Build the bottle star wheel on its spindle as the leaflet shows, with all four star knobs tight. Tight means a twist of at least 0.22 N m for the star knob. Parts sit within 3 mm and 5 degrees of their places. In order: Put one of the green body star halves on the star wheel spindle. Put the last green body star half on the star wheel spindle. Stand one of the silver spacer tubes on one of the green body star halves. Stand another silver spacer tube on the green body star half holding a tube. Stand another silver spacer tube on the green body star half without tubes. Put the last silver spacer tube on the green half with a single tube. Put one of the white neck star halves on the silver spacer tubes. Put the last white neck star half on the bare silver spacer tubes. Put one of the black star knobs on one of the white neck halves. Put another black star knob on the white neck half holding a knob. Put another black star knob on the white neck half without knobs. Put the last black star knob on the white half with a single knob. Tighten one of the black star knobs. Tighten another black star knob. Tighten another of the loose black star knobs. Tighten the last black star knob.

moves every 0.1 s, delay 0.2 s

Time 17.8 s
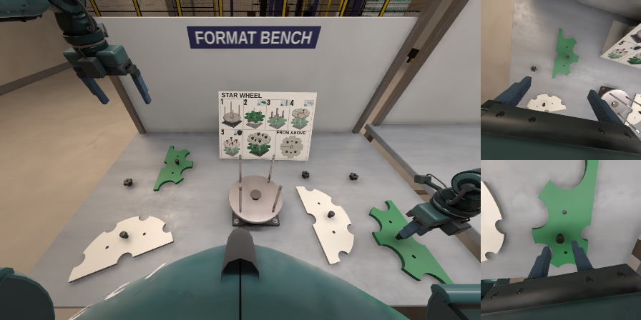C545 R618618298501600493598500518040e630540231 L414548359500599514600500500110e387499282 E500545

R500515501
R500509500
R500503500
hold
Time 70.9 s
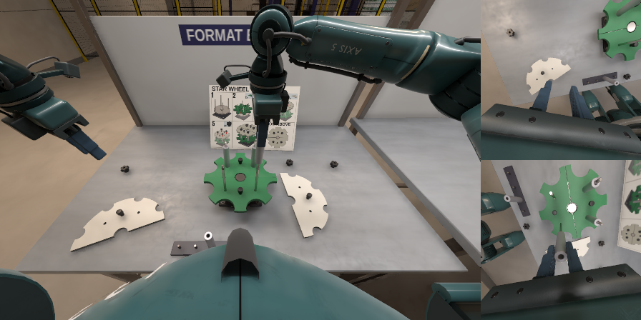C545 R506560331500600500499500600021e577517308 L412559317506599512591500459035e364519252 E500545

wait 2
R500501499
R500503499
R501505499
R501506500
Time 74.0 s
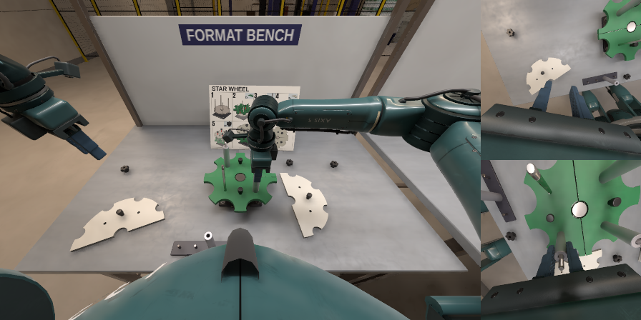C545 R506595331500600500499500600026e579533310 L412559317506599512591500458035e364519252 E500545

hold
hold
R500489500 L510506495499505501503
R500477500 L522513489497511502500
R500466500 L536521483494517504500
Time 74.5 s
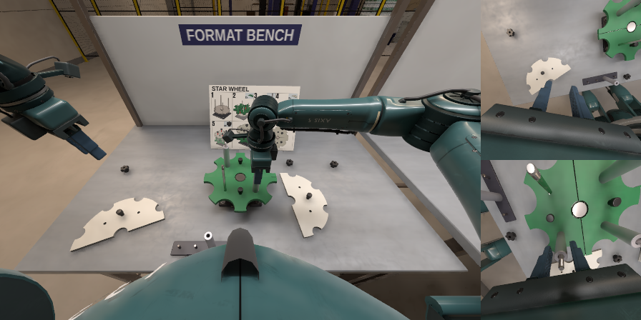C545 R506595331500600500499500600035e579533310 L413559317506599512591500458036e364519252 E500545

R502461500500501500500 L546527479493521505500
R508460499500504501500 L552531476492524506500e523475539
R519463497500509501500 L554532475493526506500e532473547
R536472493500516502500 L556532474493526507500e543474555
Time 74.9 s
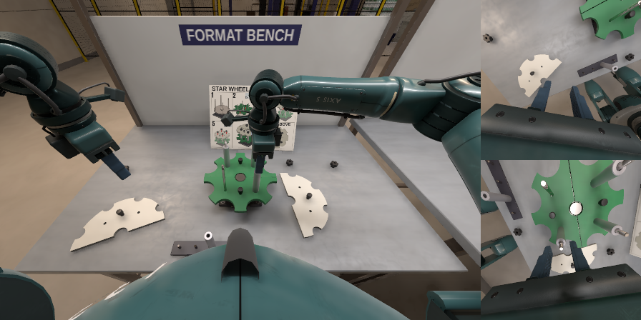C545 R507580331500600501500499600035e579527309 L428568309502600503577501436038e367514260 E500545

R550481490500523503500 L556532474494526508500e555480560
R558487487500527503500 L556532475495526509500e567486562
R559486488501528503500 L554531476495526509500e575495558
R559486488501528503500 L550531477496524508500e580502549
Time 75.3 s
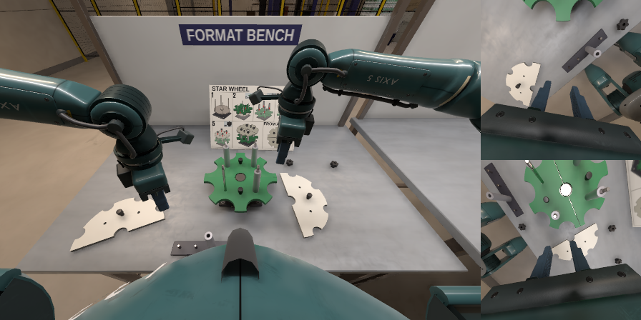C545 R523570328496600501526500597035e592522302 L451581299489599495548501412038e385503282 E500545

R559486488501528502500 L544530481498521507500e574508537
R560486488501528502500 L530527488499514504500e554511523
R559486488502528502500 L516524494499507502500e531513514
R556487489502526502500 L505515498500503500500
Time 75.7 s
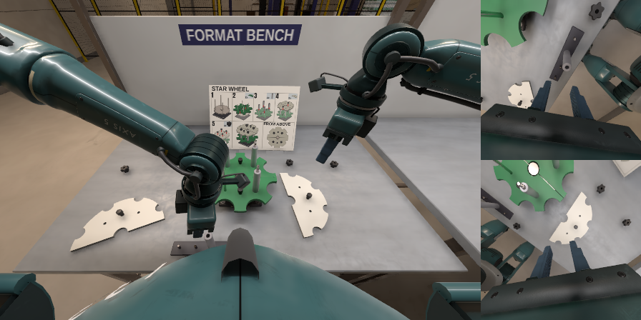C545 R548564323493600506562500578035e612523284 L470594291475597496517500402038e416503303 E500545

R552488490502524501500 L502506500
R542493492501519500500
R529498494501514500500
R515500498
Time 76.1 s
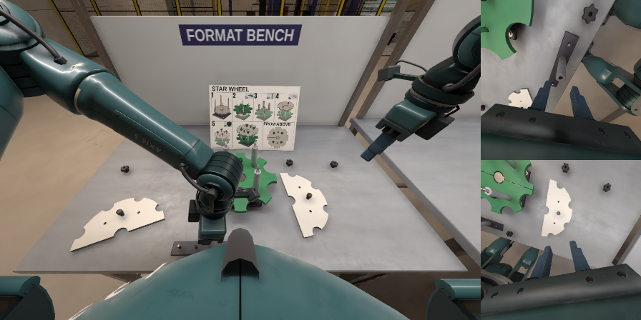C545 R571559319493599512586500551035e624527263 L473599290474597497513500401038e425507307 E500545

hold
hold
hold
L499509500500500501500
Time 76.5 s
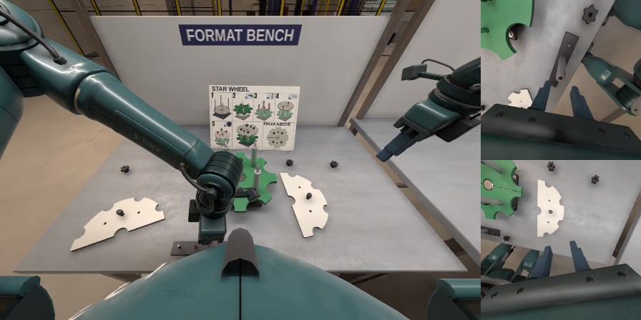C545 R576558318494599513590500543035e627529257 L473599290475597497513500401038e425507307 E500545

L498519501
L498524501500500501500
L499522501
L500521500
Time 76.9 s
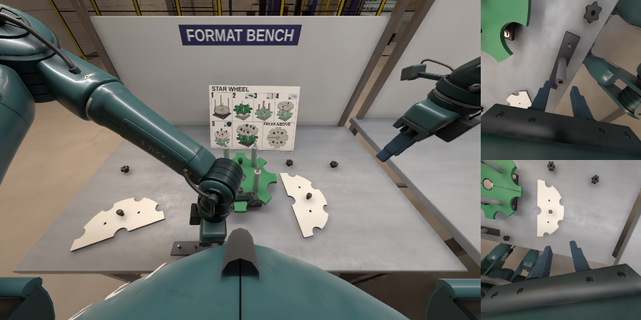C545 R576559318494599513590500543035e627528257 L472604290474596497513500401038e426509308 E500545

L500520500
L500512500
L500504500
R500500500500501500500
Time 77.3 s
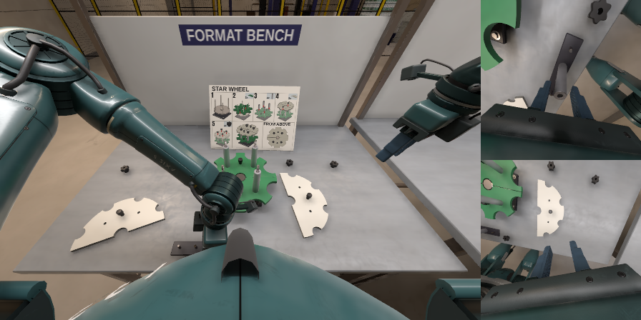C545 R576559318494599513590500543035e627528257 L472613290473596497513500401038e429515310 E500545

hold
hold
L500500500500500500462
hold
hold
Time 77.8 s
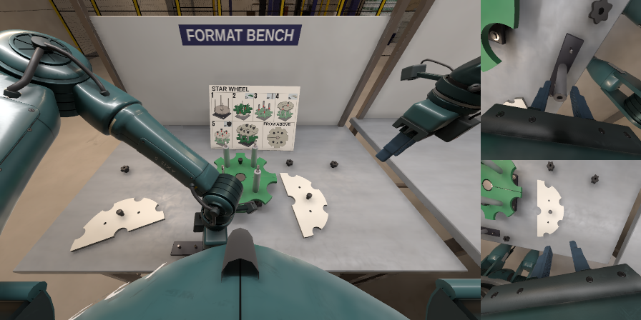C545 R576559318494599513590500543035e627528257 L472613290473596497513500401038e429516310 E500545

hold
hold
hold
hold
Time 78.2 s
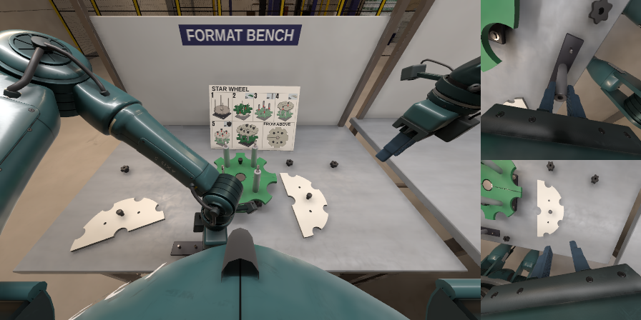C545 R576559318494599513590500543035e627528257 L472613290473596497513500401021e429516310 E500545

hold
L500490500
L500479501
L501467503
L502462506
L503458517500502500500e488475488
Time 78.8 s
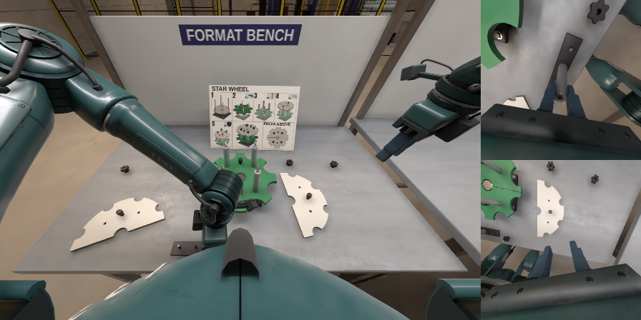C545 R576559318494599513590500543035e627528257 L472609291473596497513500401021e427513309 E500545

L505457529500503500500
L507456536500503500500
L508456539500503500500
L509455541500504500500
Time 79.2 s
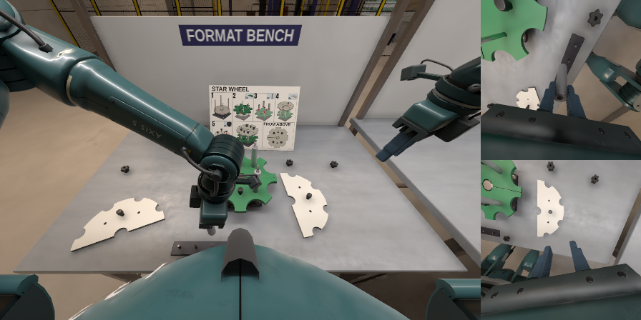C545 R576559318494599513590500543035e627528257 L473592297474596497511500401021e422504305 E500545

L508456540500504500500
L508456540501504500500
L508456540501504499500
L507462537500503499500e511491497
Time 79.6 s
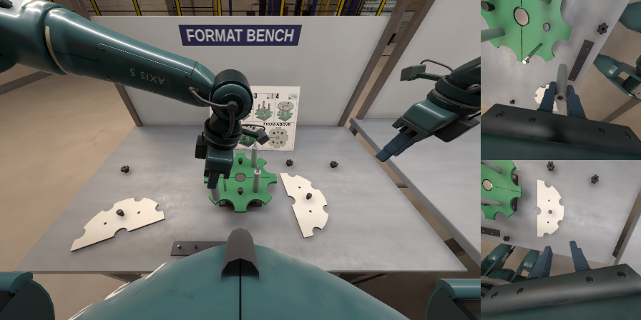C545 R576559318494599513591500543035e627528257 L476574313474596498506499400021e420499302 E500545

L505473532500503500500
L503493519
L501510509
L500513502
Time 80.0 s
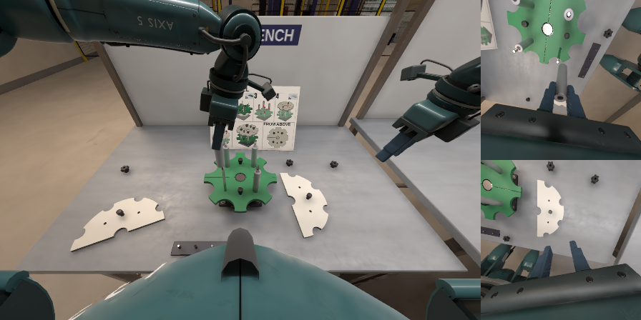C545 R576559318494599513591500543035e627528257 L479558328475597499502499400021e424496301 E500545

hold
L500501500
L500501500
hold
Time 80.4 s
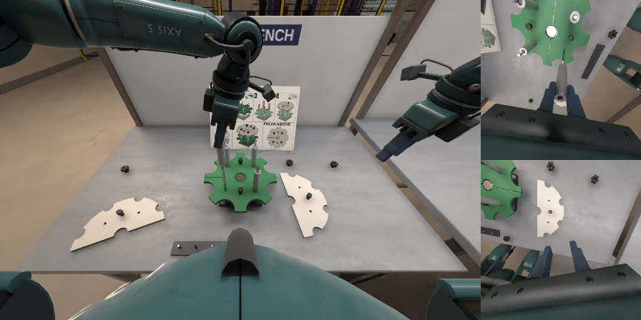C545 R576559318494599513591500543035e627528257 L480561331474597500501500400021e425498302 E500545

hold
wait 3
L500502500
L501504500500500501500
L500505500
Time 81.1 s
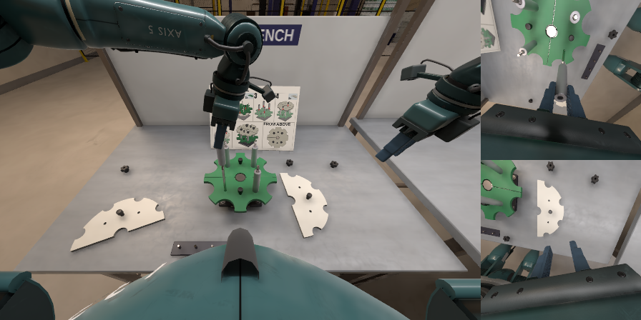C545 R576559318494599513590500543035e627528257 L480562331474597500501500400021e425498302 E500545

L500505500
L500505500
L500505500
L500505500
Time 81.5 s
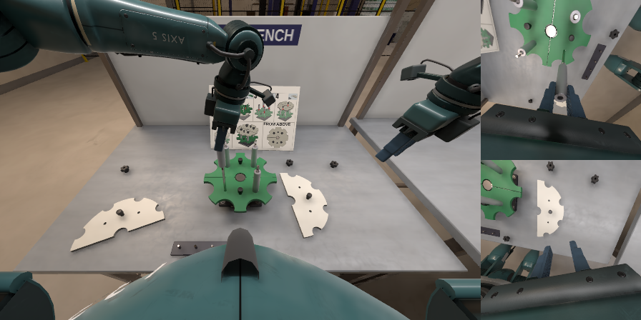C545 R576559318494599513590500543035e627528257 L480564331473596499501500400021e426499303 E500545

L500504500
L500503500
hold
hold
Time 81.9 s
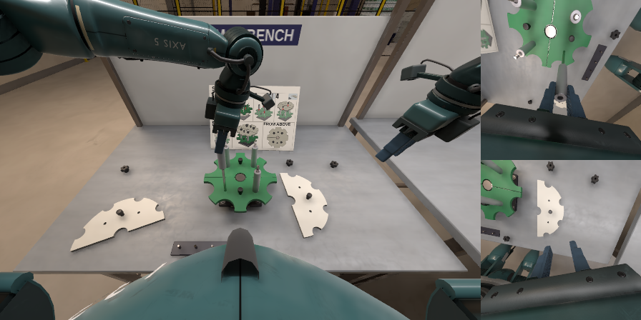C545 R576559318494599513591500543035e627528257 L480566331473596500501500400021e426499303 E500545

hold
L500509500
L500520500
L500532500
L500539500
